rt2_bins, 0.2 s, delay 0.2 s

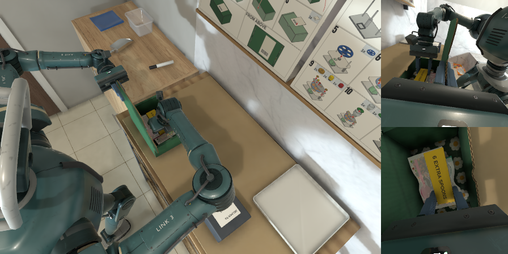R 431 118 51, -2 32 -95, 99 -9 -5, 39. L 364 240 178, -8 -99 -8, -100 9 -4, 2. Base. Camera 215 -308 815, 35 40 -85, 78 -63 2

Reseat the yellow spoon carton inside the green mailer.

0 128 134 133 124 128 128 169 128 128 128 128 128 128 255 128 128 128
